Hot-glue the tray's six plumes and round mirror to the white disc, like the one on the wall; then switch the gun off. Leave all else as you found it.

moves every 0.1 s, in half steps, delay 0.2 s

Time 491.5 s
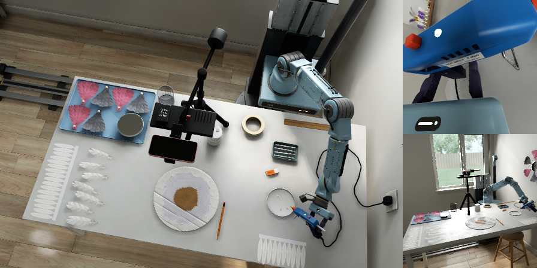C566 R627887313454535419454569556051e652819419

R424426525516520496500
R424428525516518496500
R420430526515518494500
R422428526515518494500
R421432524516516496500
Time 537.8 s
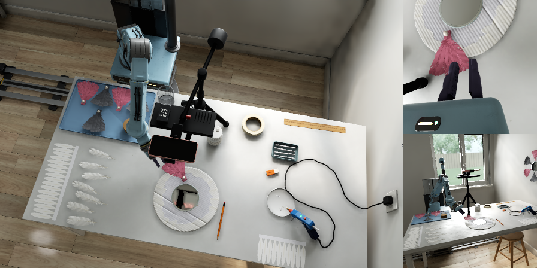C566 R463885381544565439419500441020e446798474

B501432500
B501433500
B500437500
B500441500
B501445500
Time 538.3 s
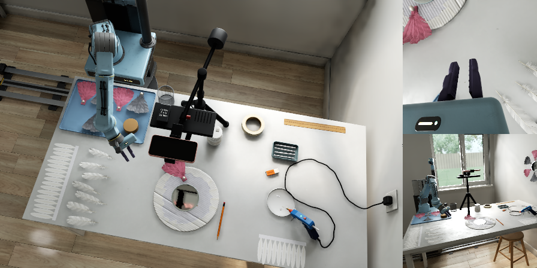C566 R428885388544565439419500441020e411798481

R500500500 B501450500
B500459499
B500466500
B500474500
B500484500
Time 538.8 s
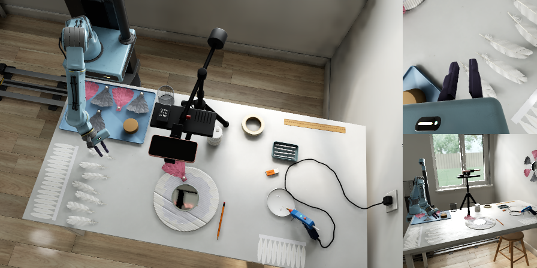C566 R399885393544565439419500441020e382798486

hold
hold
hold
hold
hold
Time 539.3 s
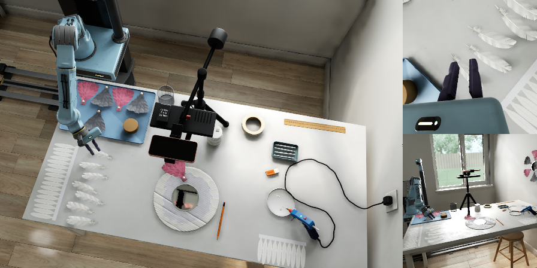C566 R392885395544565439419500441020e375798488

hold
R513498527500490500500
R528498556500480500500
R541496578500472500500
R547498591502466499500
